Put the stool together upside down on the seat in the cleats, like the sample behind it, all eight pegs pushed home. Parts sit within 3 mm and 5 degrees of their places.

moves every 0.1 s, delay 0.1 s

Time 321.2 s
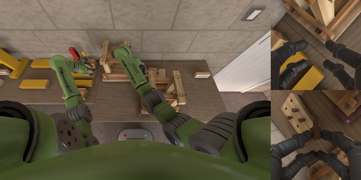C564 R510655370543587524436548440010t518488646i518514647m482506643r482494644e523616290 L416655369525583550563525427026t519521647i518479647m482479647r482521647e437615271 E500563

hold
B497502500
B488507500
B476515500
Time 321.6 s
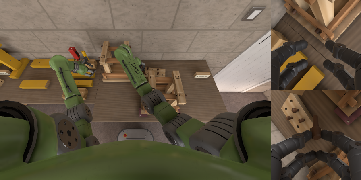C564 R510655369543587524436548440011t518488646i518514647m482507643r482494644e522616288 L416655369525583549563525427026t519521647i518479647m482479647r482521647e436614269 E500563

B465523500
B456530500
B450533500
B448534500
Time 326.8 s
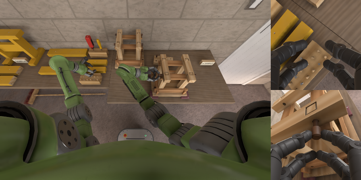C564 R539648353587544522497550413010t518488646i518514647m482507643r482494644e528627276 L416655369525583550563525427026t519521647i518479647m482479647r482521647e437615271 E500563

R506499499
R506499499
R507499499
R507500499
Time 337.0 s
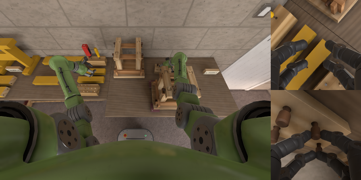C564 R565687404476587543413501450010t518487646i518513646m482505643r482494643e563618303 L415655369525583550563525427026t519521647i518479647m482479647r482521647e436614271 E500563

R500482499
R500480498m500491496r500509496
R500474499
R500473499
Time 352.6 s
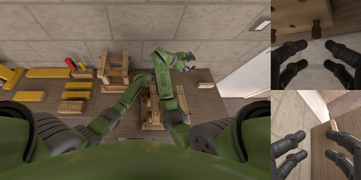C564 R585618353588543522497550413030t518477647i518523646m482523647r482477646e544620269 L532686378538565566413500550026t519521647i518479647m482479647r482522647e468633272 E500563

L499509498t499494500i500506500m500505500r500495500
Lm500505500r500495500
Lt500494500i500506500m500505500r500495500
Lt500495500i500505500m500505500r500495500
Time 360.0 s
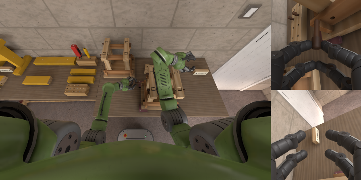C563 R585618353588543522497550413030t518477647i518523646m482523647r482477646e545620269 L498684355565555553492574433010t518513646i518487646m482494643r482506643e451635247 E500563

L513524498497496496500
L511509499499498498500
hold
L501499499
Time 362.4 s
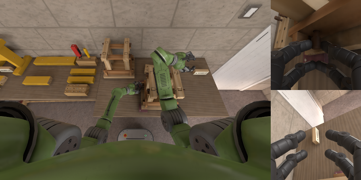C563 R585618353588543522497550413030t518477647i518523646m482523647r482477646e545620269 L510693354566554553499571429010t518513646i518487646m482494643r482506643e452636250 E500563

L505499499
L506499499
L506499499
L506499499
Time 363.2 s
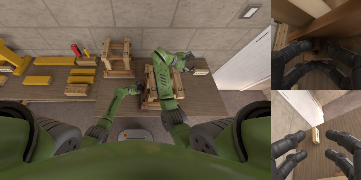C563 R585618353588543522497550413030t518477647i518523646m482523647r482477646e545620269 L513693354566554553499571429010t518513646i518487646m482494643r482506643e453636250 E500563

hold
hold
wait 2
Lt500492497i500511496m500506498r500494498
Lt500499500i500502500m500501500r500499500
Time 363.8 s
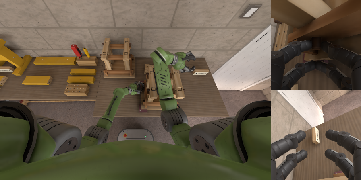C563 R585618353588543522497550413030t518477647i518523646m482523647r482477646e545620269 L513693354566554553499571429010t518513646i518487646m482494643r482506643e453636250 E500563

Lt500501500i500499500m500499500r500501500
Lt500501500i500499500m500499500r500501500
Lt500502499i500498499m500498499r500502499
Lt500502500i500498500m500498500r500502500
Lt500505500i500494500m500492501r500508501
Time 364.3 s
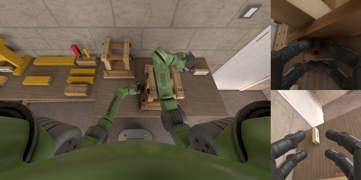C563 R585618353588543522497550413030t518477647i518523646m482523647r482477646e545620269 L513693354566554553499571429016t518516646i518484646m482492643r482508643e453636250 E500563

Lm500490502r500510502
Lm500490502r500509502
Lm500493502r500506502
L498497497r500504501
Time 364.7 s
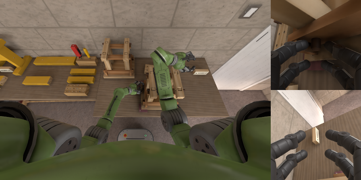C563 R585618353588543522497550413030t518477647i518523646m482523647r482477646e545620269 L513693354566554553499571429024t518520646i518480646m482481645r482518645e453636250 E500563

L494491491r500503501
L486486487t501501501i500498501m500498501
L472483488t501501500i500499500
L460480497500500501500
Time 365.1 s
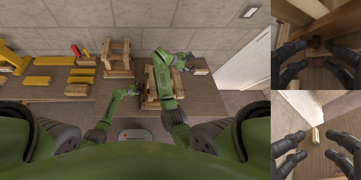C563 R585618353588543522497550413030t518477647i518523646m482523647r482477646e545620269 L507688350565554553499571429026t519521647i518479647m482479647r482521646e451635244 E500563

L453476512499500502500
L451472525499499502500
L450470531499499503500
L450469532498499504500
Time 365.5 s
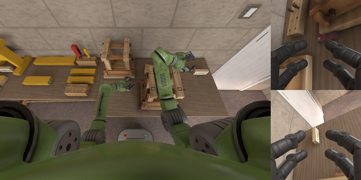C563 R585618353588543522497550413030t518477647i518523646m482523647r482477646e545620269 L487678359563557553497570428027t519521646i518479646m482479647r482521646e451633249 E500563

L450468530498499505500
L450468526498498506500
L449466522498498509500
L447465517497497511500
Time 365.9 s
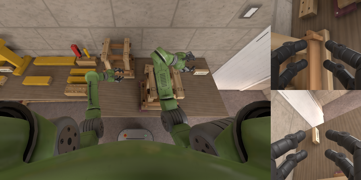C564 R585618353588543522497550413030t518477647i518523646m482523647r482477646e545620269 L465665370557563552493567426027t519521646i518479646m482479647r482521646e447628262 E500563

L447464512496497514500
L447465506494496516500
L447463501494495518500
L448464496493495520500
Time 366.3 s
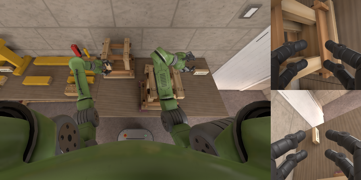C564 R585618353588543522497550413030t518477647i518523646m482523647r482477646e545620269 L442650373539577550483559421027t519521646i518479646m482478647r482521646e442620271 E500563

L451466493493495520500
L456470493494495519500
L464475494495496516500
L472480495496497513500
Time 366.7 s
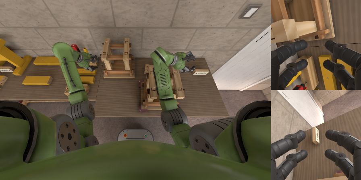C563 R585618353588543522497550413030t518477647i518523646m482523647r482477646e545620269 L423638371515588544475547415027t519521646i518479646m482478647r482521646e439612276 E500563

L478485496497498510500
L485489497497498507500
L493494497
hold
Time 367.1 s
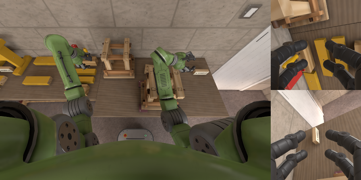C564 R585618353588543522497550413030t518477647i518523646m482523647r482477646e545620269 L415634369504591541472540413027t519521646i518479646m482478647r482521646e438609278 E500563

hold
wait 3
L501499500
hold
L501499499
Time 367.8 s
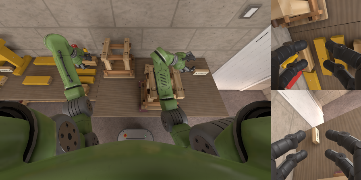C564 R585618353588543522497550413030t518477647i518523646m482523647r482477646e545620269 L416634369504591541472540413027t519521646i518479646m482478647r482521646e438609278 E500563

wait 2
B500499500
B501495500
B502489500
B502481500
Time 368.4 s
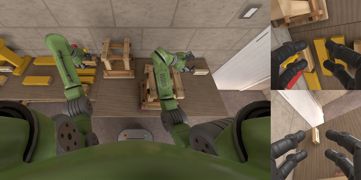C563 R585618353588543522497550413030t518477647i518523646m482523647r482477646e547620269 L416634370505591541473541413027t519521646i518479646m482478647r482521646e440609279 E500563

B503474500
B504468500
B505462500
B506456500
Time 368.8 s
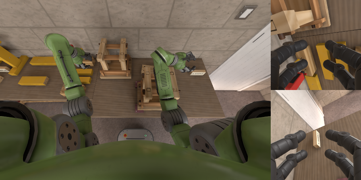C563 R586618353588543522497550413030t518477647i518523646m482523647r482477646e548620269 L416634370504591541472541413027t519521646i518479646m482478647r482521646e441609279 E500563

B507451501
B507446501
B507441500
B508438500
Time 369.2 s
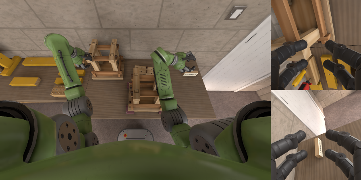C564 R585618353588543522497550413030t518477647i518523646m482523647r482477646e549620269 L416634369505591541472540413027t519521646i518479646m482478647r482521646e442609279 E500563

B509435500
B509433500
B509431500
B509430501
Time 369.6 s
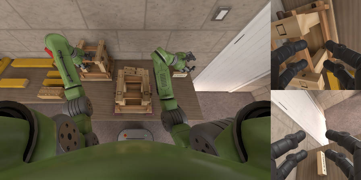C563 R585618353588543522497550413030t518477647i518523646m482523647r482477646e549620269 L416634369504591541472540413027t519521646i518479646m482478647r482521646e442609279 E500563

B509429501
B509429500
B509431500
B509433500
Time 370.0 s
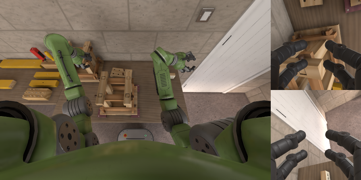C564 R585618353588543522497550413030t518477647i518523646m482523647r482477646e549620269 L416634369504591541472540413027t519521646i518479646m482478647r482521646e442609279 E500563

B509435500
B508438500
B507442501
B507446501
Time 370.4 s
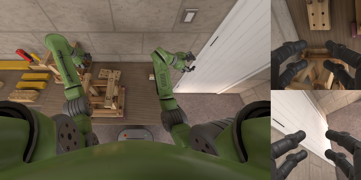C564 R585618353588543522497550413030t518477647i518523646m482523647r482477646e547620269 L415634369504591541472540413027t519521646i518479646m482478647r482521646e440609278 E500563

B507451500
B506456500
B505462500
B504468500
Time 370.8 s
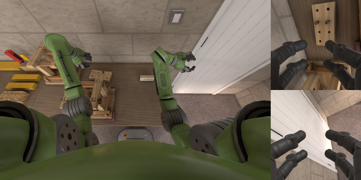C564 R585618353588543522497550413030t518477647i518523646m482523647r482477646e546620269 L415634369504591541472540413027t519521646i518479646m482478647r482521646e439609278 E500563

B503475500
B502482500
B502489500
hold
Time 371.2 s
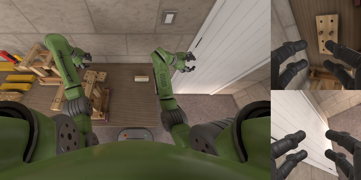C564 R585618353588543522497550413030t518477647i518523646m482523647r482477646e544620269 L415634369504591541472540413027t519521646i518479646m482478647r482521646e437609278 E500563

hold
hold
hold
hold
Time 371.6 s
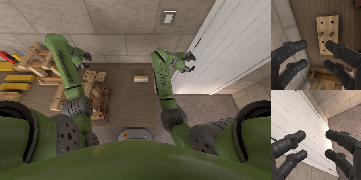C564 R585618353588543522497550413030t518477647i518523646m482523647r482477646e545620269 L416634369504591541472540413027t519521646i518479646m482478647r482521646e439609278 E500563

hold
L501505501499499503500
L498513503498498507500
L495519505497498510500
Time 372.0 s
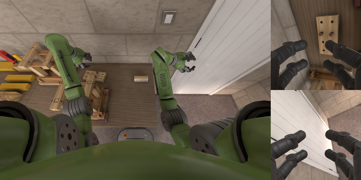C563 R585618353588543522497550413030t518477647i518523646m482523647r482477646e545620269 L415636370501592540472539412027t519521646i518479646m482478647r482521646e439610279 E500563

L495524506496498512500
L494531508495497516500
L492538510495495519500
L490547512494494523500
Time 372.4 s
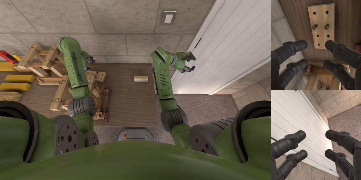C564 R585618353588543522497550413030t518477647i518523646m482523647r482477646e545620269 L412647373482593533469527409027t519521646i518479646m482478647r482521646e442615282 E500563

L489553514492494526500
L490553514492495526500
L491549512494495523500
L494542508496497516500
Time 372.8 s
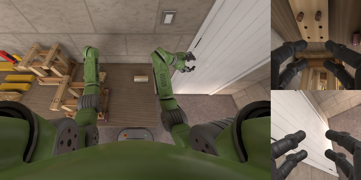C564 R585618353588543522497550413030t518477647i518523646m482523647r482477646e545620269 L406669379449584520471505404027t519521646i518479646m482478647r482521646e447620290 E500563

L496533504498498510500
L498519500500499505500
hold
hold
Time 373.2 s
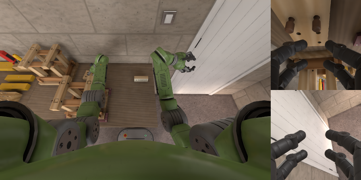C564 R585618352588543522497550413030t518477647i518523646m482523647r482477646e545620268 L404680380438577516474499404027t519521646i518479646m482478647r482521646e448621294 E500563

hold
hold
hold
hold
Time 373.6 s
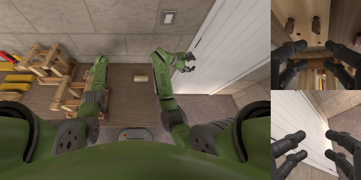C564 R585618353588543522497550413030t518477647i518523646m482523647r482477646e545620269 L404680381438577516474499404027t519521646i518479646m482478647r482521646e448621294 E500563

L499499499
L499499499
hold
hold
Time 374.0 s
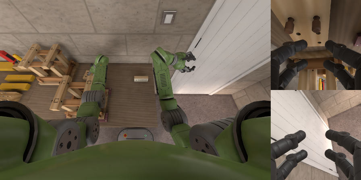C564 R585618352588543522497550413030t518477647i518523646m482523647r482477646e545620268 L404680381438577516474499404027t519521646i518479646m482478647r482521646e448621294 E500563

L501509499
L501518499
L500520499
L500516499
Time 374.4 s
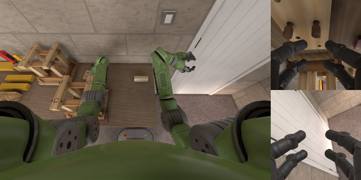C564 R585618353588543522497550413030t518477647i518523646m482523647r482477646e545620269 L404685381438577516474499404027t519521646i518479646m482478647r482521646e448621295 E500563

L500509498
hold
hold
Lt500498500i500502500m500503499r500498500
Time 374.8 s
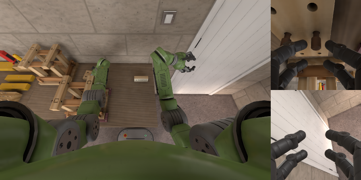C564 R585618352588543522497550413030t518477647i518523646m482523647r482477646e545620268 L404689380438577516474499404027t519521646i518479646m482478647r482521646e448622295 E500563

Lt500492500i500508500m500506499r500492500
Lt500490500i500510500m500505500r500496500
Lt500496500i500505500m500504500r500496500
Lt500499500m500504500r500495500
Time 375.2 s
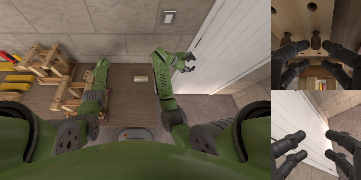C564 R585618352588543522497550413030t518477647i518523646m482523647r482477646e545620268 L404689380438577516474499404013t519514647i518485647m482483646r482516646e448622295 E500563

Lt500501500i500499500m500505500
Lt500496499i500505498m500503499r500497499
Lt500491497i500513495m500509496r500491496
Lt500486494i500520491m500515492r500485492
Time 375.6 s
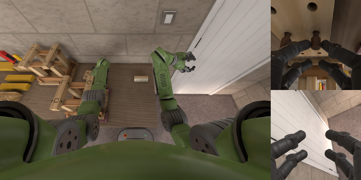C564 R585618352588543522497550413030t518477647i518523646m482523647r482477646e545620268 L404689380438577516474499404012t519514647i518485647m482488646r482511646e448622295 E500563

Li500520491m500515493r500486493
L500498499t500486494i500521491r500490495
L500493499
L500486499
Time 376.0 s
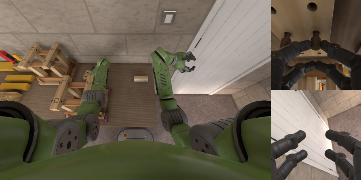C564 R585618352588543522497550413030t518477647i518523646m482523647r482477646e545620268 L404688380438577516474499404010t519513646i518487646m482494643r482505643e448621295 E500563

L501482499
L500479499
L500475499
L500473499
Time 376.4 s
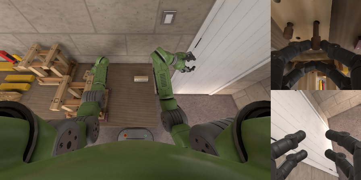C564 R585618352588543522497550413030t518477647i518523646m482523647r482477646e545620268 L404681380438577517473499404010t519513646i518487646m482494643r482505643e448621294 E500563

L500481499
hold
hold
hold
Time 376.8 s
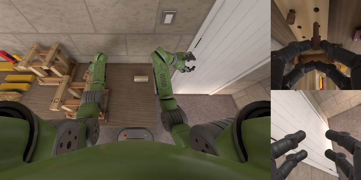C564 R585618353588543522497550413030t518477647i518523646m482523647r482477646e545620269 L404675380438577516474499404010t519513646i518487646m482494643r482505643e448620293 E500563

R514500499 L504483499499501501500
R529500498 L510467498498502501500
R544500497 L520454497496505503500
R551500497 L528449495493507504500
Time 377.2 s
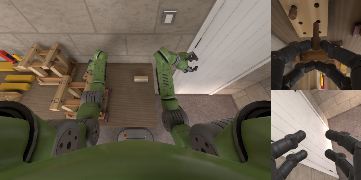C564 R593618352588543522497550413030t518477647i518523646m482523647r482477646e548620267 L407666380438576516471497404010t519513646i518487646m482494643r482505643e450618292 E500563

R548500498 L534445495491508505500
R537500499 L535445494491508505500
R520499499 L536446491490508506500
R506499499 L536448487490509506500
